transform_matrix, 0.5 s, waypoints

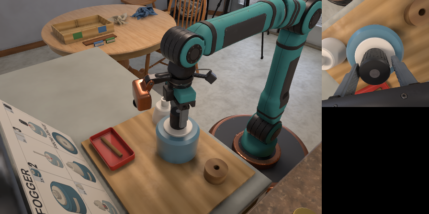R 626 -222 158, 0 0 -100, 63 77 0, 61. Camera 1109 20 635, -65 -41 -63, -53 85 -1
matrix: -0.775 0.632 -0.003 0.626 0.632 0.775 0.000 -0.222 0.002 -0.002 -1.000 0.158; gripper: 0.061

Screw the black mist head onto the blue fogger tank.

matrix: -0.866 -0.500 -0.002 0.626 -0.500 0.866 -0.004 -0.221 0.004 -0.002 -1.000 0.158
